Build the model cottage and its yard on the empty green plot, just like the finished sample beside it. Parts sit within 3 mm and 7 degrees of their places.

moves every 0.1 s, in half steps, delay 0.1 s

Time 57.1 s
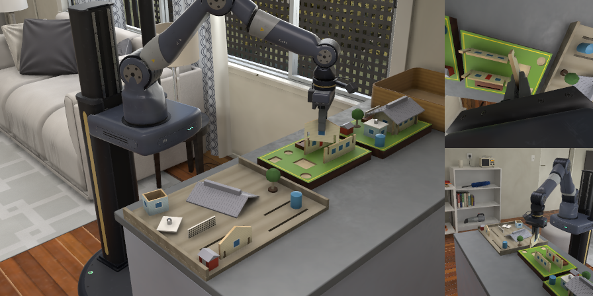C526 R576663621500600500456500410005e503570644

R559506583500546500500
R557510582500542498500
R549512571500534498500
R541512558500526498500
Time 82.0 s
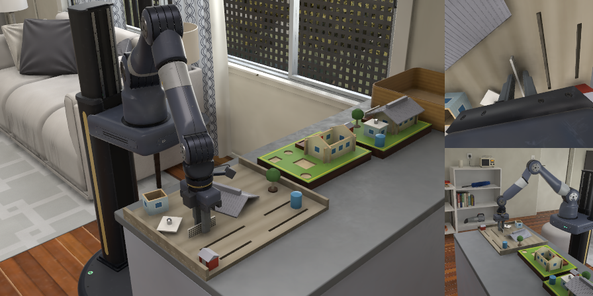C526 R483697540500600500565500424020e462575592

hold
hold
R500498500500500500480
hold
hold
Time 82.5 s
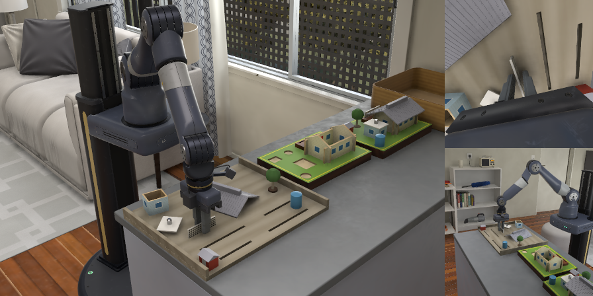C526 R483697540500600501565500424010e462575592

hold
hold
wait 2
R500494502
R500490502
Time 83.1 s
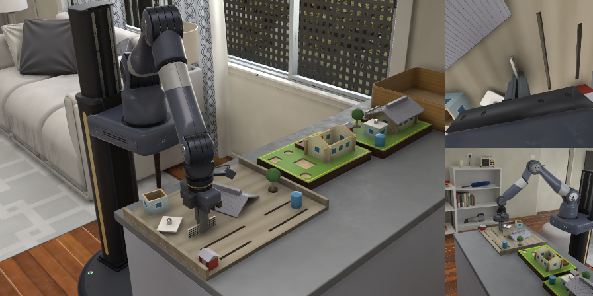C526 R483697540500600501565500424003e462575592

R498484502
R498476502
R500458502
R501442504
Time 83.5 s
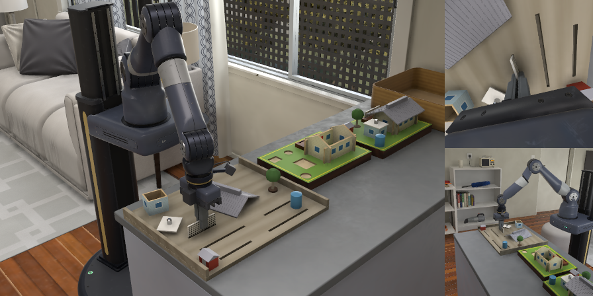C526 R483692540500600500565500424003e461572595

R507420511
R515408524
R531412542
R544428560
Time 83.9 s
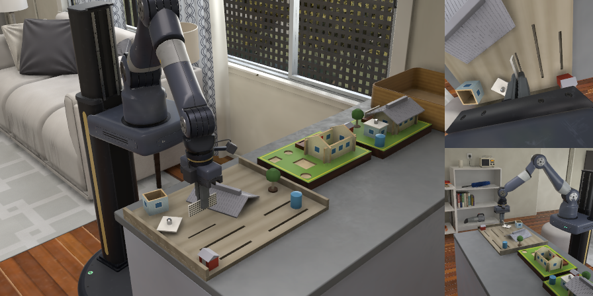C526 R486675544500600500565500424003e460561605

R556450576
R561472583
R563486587
R565494589500502498500
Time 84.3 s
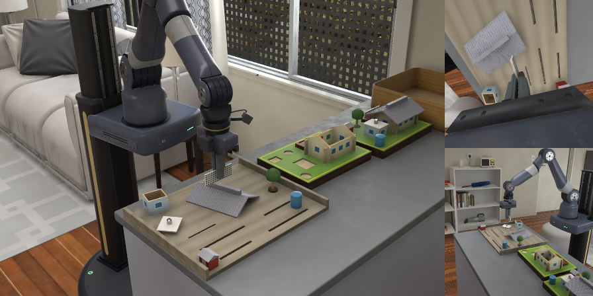C526 R498665561500600500565500424003e464553617

R565496589
R565496589
R565496589
R565498589
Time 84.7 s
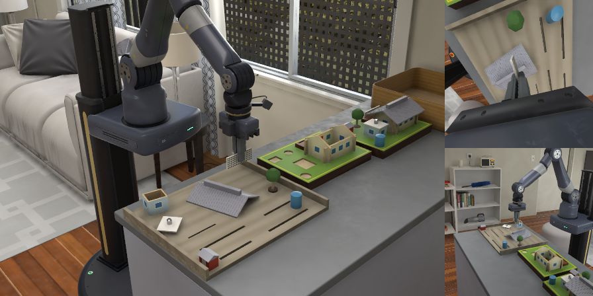C526 R513665581500600500564500424003e469550627

R563498585
R565498587
R563498587
R563500585
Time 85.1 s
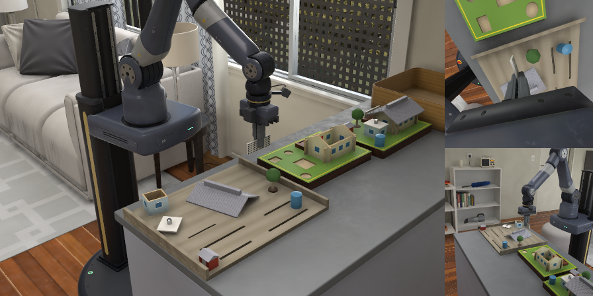C526 R527664600500600500564500424003e475549636

R565500587500502500500
R563500587
R563502587
R565502587
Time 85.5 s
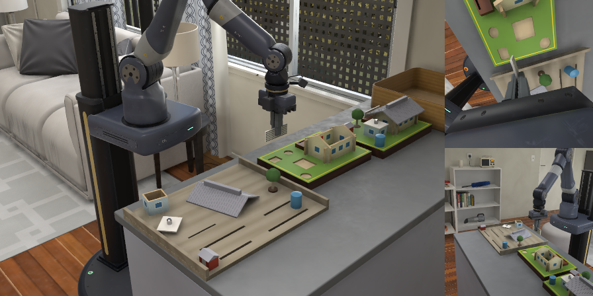C526 R541665619500600499564500423003e483551644

R565502587
R561502587
R561502587
R563506587
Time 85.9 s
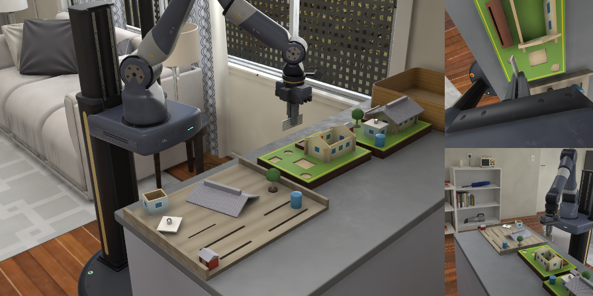C526 R556665639500600499564500423003e491556653

R558522578
R551540567
R532556545
R513564522
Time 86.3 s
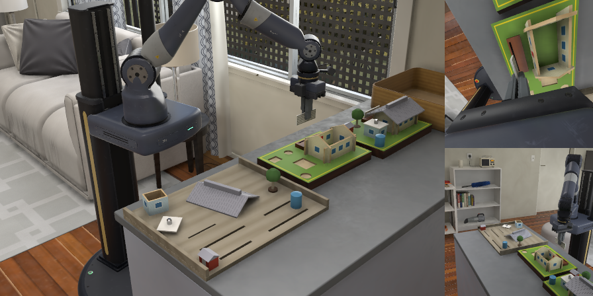C526 R568672656500600499564500423003e501564659

R501556504
R498540500
R496518499
R498504500
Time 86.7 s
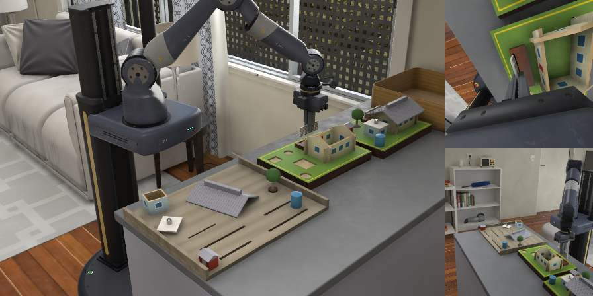C526 R569683657500600500564500423003e505569659

hold
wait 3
R496498497
hold
hold
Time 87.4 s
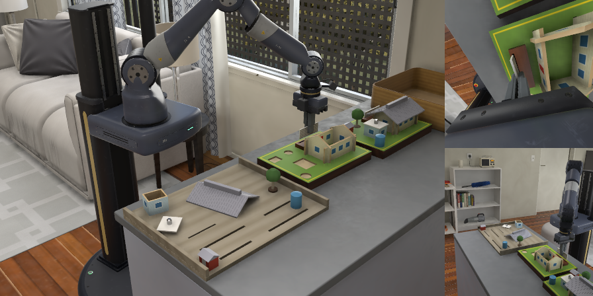C526 R569683657500600500564500423003e505569659

hold
R498504500499502494500
R500510502498502488500
R500510502498502488500
R498506500499500492500
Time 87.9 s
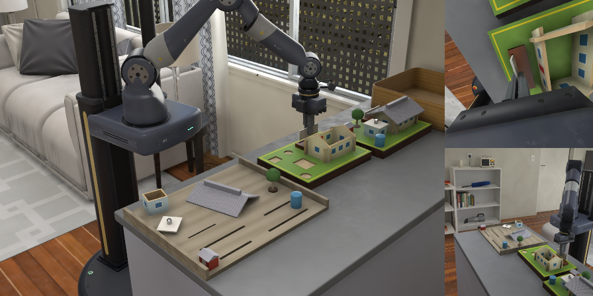C526 R569685657506600499563495422003e504568660

R496506499499500494500
R496506499
R498502502
R498500502
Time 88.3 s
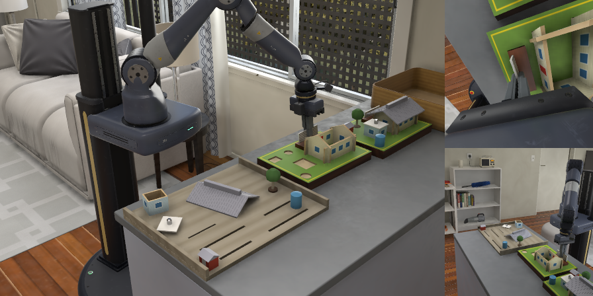C526 R569687657509600498562493422003e504568660

R496500501
R494500499
R494500497
R494500497
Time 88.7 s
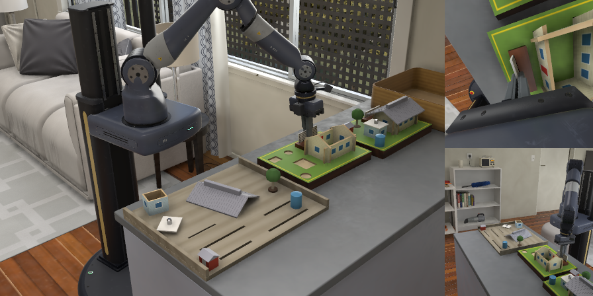C526 R568687657509600498562493422003e504568660

R496500497501500506500
R496502497503500510500
R498504498502500512500
R498504498503500510500
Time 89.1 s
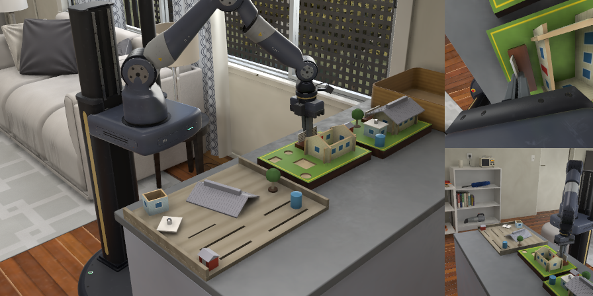C526 R568687657504600499563497422003e506570659

R498508498501500506500
R498510500
R498508500
R498506500
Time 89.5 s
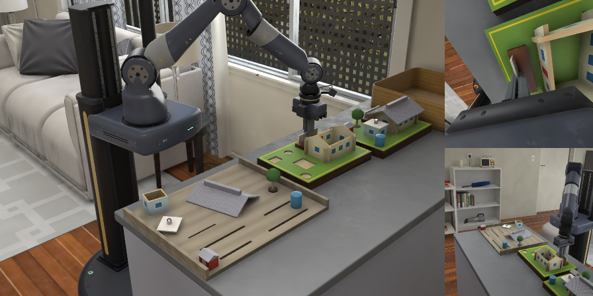C526 R568689657500600500563500422003e507572659

hold
hold
R498502500500500500513
hold
